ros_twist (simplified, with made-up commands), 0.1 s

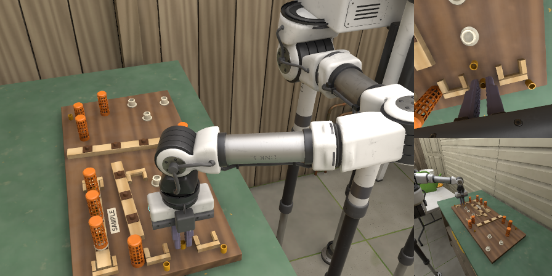R 599 249 52, 0 0 -100, -100 4 0, 11. Base. Camera 708 753 702, -24 -75 -62, -95 30 0

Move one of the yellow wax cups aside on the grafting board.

twist: {linear: {x: 0.000, y: 0.001, z: -0.021}, angular: {x: 0.00, y: 0.00, z: 0.00}}
gripper: {position: 0.009}
cmd_vel: {linear: {x: 0.000, y: 0.000}, angular: {z: 0.00}}
